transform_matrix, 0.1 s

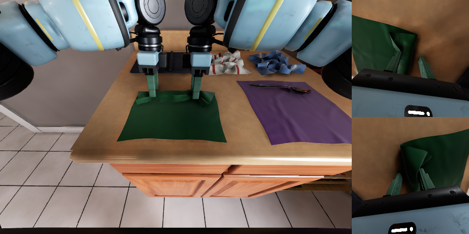R 561 -63 920, -18 0 -98, -98 3 18, 46. L 574 76 918, -17 3 -98, 98 -4 -17, 47. Base. Head 0 49. Camera 236 0 1158, 66 0 -75, 0 -100 0
right matrix: -0.026 -0.984 -0.176 0.561 -1.000 0.026 0.003 -0.063 0.002 0.176 -0.984 0.920; gripper: 0.046
left matrix: 0.042 0.985 -0.170 0.574 0.999 -0.037 0.030 0.076 0.023 -0.171 -0.985 0.918; gripper: 0.047
base: 0.000 0.000 0.000
head: 0.001 0.849

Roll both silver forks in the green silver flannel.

right matrix: -0.025 -0.984 -0.176 0.561 -1.000 0.025 0.003 -0.063 0.002 0.176 -0.984 0.920; gripper: 0.041
left matrix: 0.040 0.985 -0.169 0.575 0.999 -0.035 0.030 0.076 0.023 -0.170 -0.985 0.918; gripper: 0.042
head: 0.003 0.848
